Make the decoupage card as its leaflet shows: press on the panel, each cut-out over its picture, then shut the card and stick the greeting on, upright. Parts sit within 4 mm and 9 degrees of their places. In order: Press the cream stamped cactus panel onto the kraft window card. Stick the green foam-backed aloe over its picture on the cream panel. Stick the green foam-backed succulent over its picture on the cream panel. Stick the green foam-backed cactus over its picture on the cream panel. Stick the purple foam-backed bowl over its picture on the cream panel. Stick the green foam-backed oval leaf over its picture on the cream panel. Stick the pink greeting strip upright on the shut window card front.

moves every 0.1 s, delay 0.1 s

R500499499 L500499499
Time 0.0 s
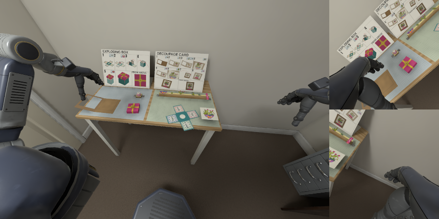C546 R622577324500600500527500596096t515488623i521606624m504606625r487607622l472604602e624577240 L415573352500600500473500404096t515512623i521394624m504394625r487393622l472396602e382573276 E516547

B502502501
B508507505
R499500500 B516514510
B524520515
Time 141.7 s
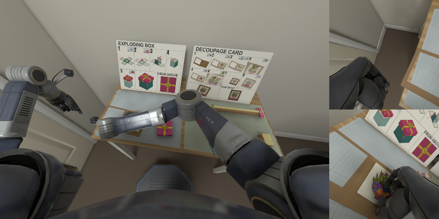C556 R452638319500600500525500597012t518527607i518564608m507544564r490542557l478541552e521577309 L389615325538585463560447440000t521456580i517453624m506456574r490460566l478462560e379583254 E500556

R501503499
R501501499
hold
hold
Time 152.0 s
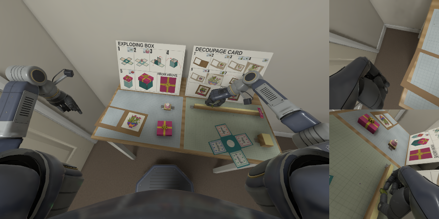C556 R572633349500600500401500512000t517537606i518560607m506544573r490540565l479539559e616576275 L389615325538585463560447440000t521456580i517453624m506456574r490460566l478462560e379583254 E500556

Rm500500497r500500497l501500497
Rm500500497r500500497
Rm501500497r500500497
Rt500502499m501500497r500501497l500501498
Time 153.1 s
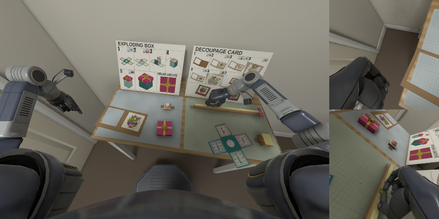C556 R571633349500600500401500512000t518537605i519558607m507545565r490541558l479541552e616577275 L389615325538585463560447440000t521456580i517453624m506456574r490460566l478462560e379583254 E500556

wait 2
R499499499
Re500497503
R499498499
R501498499
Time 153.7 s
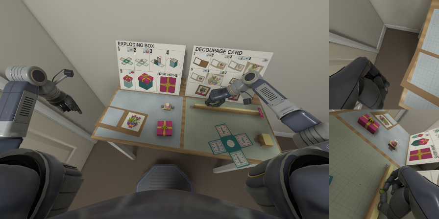C556 R571633349500600500401500512000t518537605i519558607m507545565r490541558l479541552e616576275 L389615325538585463560447440000t521456580i517453624m506456574r490460566l478462560e379583254 E500556

R501497499
R500494499
R496489499
R491485497
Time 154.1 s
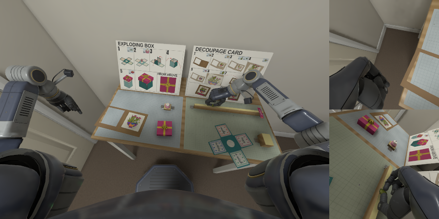C556 R570630349500600500401500513000t518537605i519558607m507545565r490541558l479541552e616575275 L389615325538585463560447440000t521456580i517453624m506456574r490460566l478462560e379583254 E500556

R479482495499501501500e501491504
R468481493
R458486492499501500500
R452492491498502500500e494497513
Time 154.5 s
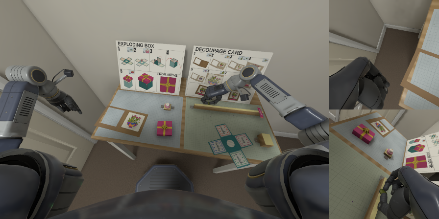C556 R557623346500600499401500514000t518537605i519558607m507545565r490541558l479541552e616572277 L389615325538585463560447440000t521456580i517453624m506456574r490460566l478462560e379583254 E500556

R449497490498502501500e492498516
R449499490499502501500e490499518
R449500490499502501500e488499520
R450499489499502501500
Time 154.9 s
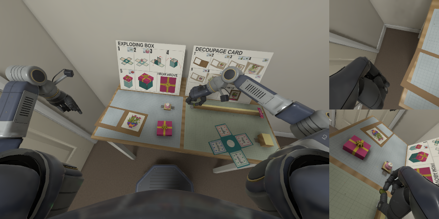C556 R534622342499600496401500517000t518537605i519558607m507545565r490541558l479541552e612570285 L389615325538585463560447440000t521456580i517453624m506456574r490460566l478462560e379583254 E500556

R450499489499502500500
R449499490e479496527
R449500490499501501500e477495527
R449500490498502501500e474496527
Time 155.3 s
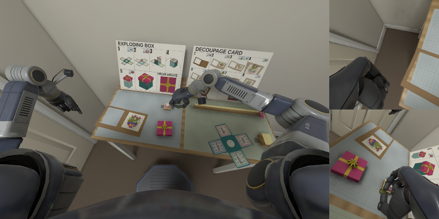C556 R512622338499600494402500519000t518537605i519558607m507545565r490541558l479541552e603569296 L389615325538585463560447440000t521456580i517453624m506456574r490460566l478462560e379583254 E500556

R449499490499502501500e470497527
R450499490499502501500e468498525
R450500489499502501500e465498524
R450500489499502501500e461497523
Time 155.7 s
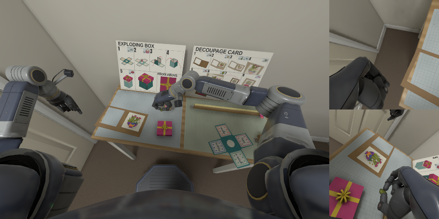C556 R489622333498600491402500522000t518537605i519558607m507545565r490541558l479541552e589567308 L389615325538585463560447440000t521456580i517453624m506456574r490460566l478462560e379583254 E500556

R450499490499502501500e458496521
R450500490499502501500e458499517
R454506490e459502513
R458513491499501501500e460506509
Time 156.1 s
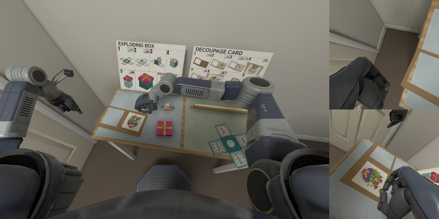C556 R469623329498599490403500524000t518537605i519558607m507545565r490541558l479541552e575566314 L389616325538585463560447440000t521456580i517453624m506456574r490460566l478462560e379583254 E500556

R465522493499502501500
R473528494
R482525496
R490517497
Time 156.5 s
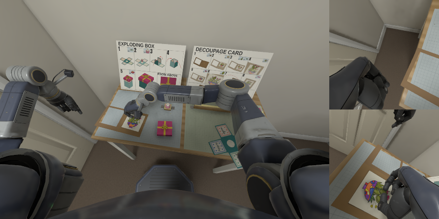C556 R455633327497599488403500526000t518537605i519558607m507545565r490541558l479541552e560571317 L389616325538585463560447440000t521456580i517453624m506456574r490460566l478462560e379583254 E500556

R497508498
hold
hold
R501499499
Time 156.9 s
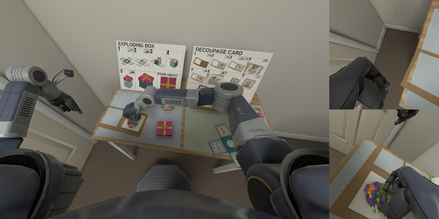C556 R453637326497599489403500526000t518537605i519558607m507545565r490541558l479541552e557574316 L389616325538585463560447440000t521456580i517453624m506456574r490460566l478462560e379583254 E500556

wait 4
R502499499
hold
R501499499
hold
R501501499500502500500i500498500r500501500
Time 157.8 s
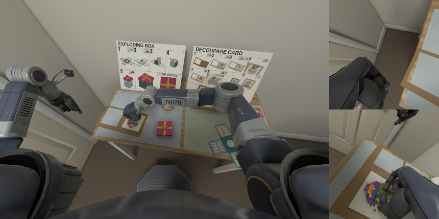C556 R453637326497599489403500526000t518537605i519558607m507545565r490541558l479541552e557574316 L389616325538585463560447440000t521456580i517453624m506456574r490460566l478462560e379583254 E500556

R501504500500504500500i500499500l500500501
R501506500500504500500t500501500m500499501r500500501e497499501
R501507500500503499500m500499502
R501506499500502499500r500500502l500499501
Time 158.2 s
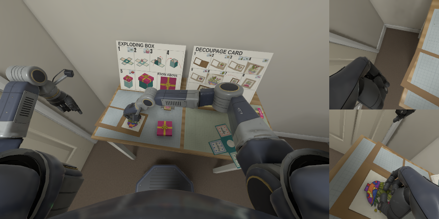C556 R453639327497599489405500531000t518537606i519558607m507544565r490542558l478541553e556573316 L389615325538585463560447440000t521456580i517453624m506456574r490460566l478462560e379583254 E500556

R501505499m500500502l501499502
R501503499r500500501
Rr500499501
Rm500500501
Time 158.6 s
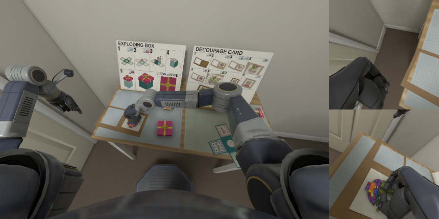C556 R453641327497599488405501532000t518537606i519558607m507544567r490542560l479540554e556574316 L389615325538585463560447440000t521456580i517453624m506456574r490460566l478462560e379583254 E500556

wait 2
Rm499500501r500500501l500500501
Rt500498500i499502500m499500503r500500502l500500502
R501499499t500495502i499504501m500500505r500501503l500499503
Rt500494502i499504501m500500502r500501503
Rt500494502m500500502r500500502l500499502
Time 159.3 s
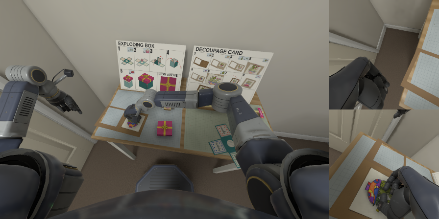C556 R453641326497599488405501532001t518536606i518560607m506544571r490541563l479540557e556574316 L389615325538585463560447440000t521456580i517453624m506456574r490460566l478462560e379583254 E500556

R501499499500501501500t500497500i500501500m500500502l500500502
Rr500499501
R501499499500500500500t500500499r500499501
hold
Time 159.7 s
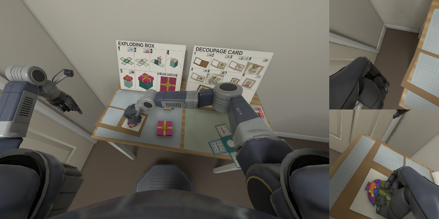C556 R453640326497599488405501532008t517530607i518563608m506543574r490541565l478539559e556574316 L389615325538585463560447440000t521456580i517453624m506456574r490460566l478462560e379583254 E500556

hold
Rr500500501
R501497499
R501495499
R500495500
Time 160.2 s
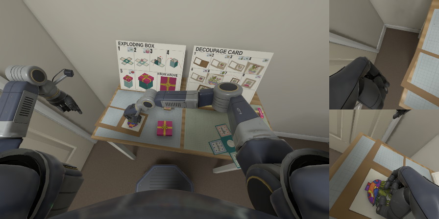C556 R453640326497599488405501532008t518531606i518563608m506544574r490540566l478539560e556574316 L389615325538585463560447440000t521456580i517453624m506456574r490460566l478462560e379583254 E500556

R500496499
R501498499
hold
hold
hold
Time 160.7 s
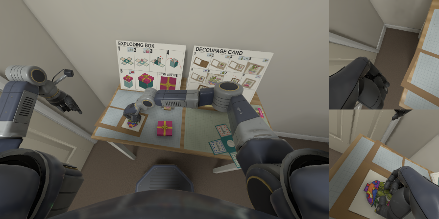C556 R453639327497599488405501532008t518531606i518563608m506544574r490540566l478539560e556573316 L389615325538585463560447440000t521456580i517453624m506456574r490460566l478462560e379583254 E500556

R503498498501499496500
R505497497503497492500
R507497496504496488500
R508497495504495487500
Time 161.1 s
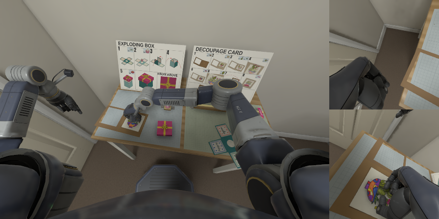C556 R455638326505599491405508530008t518531606i518563608m506544574r490540566l478539560e554571317 L389615325538585463560447440000t521456580i517453624m506456574r490460566l478462560e379583254 E500556

R506499497503496490500e485486503
R504502498501498495500
R502503499
R501503499500500499500
